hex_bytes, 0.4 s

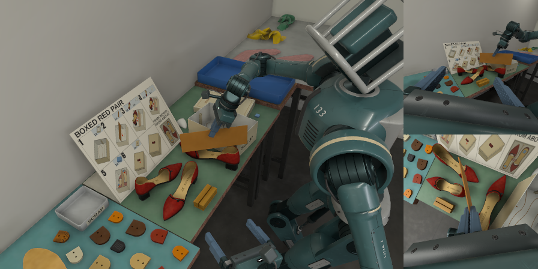R 15 729 878, -42 90 -6, -12 1 99, 2. L 50 660 423, -48 7 88, 86 24 45, 110. Base. Camera 924, -2 64 77, 100 3 0

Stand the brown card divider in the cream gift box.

6EDB847716857CBB3EF79800800800800800800000800800800
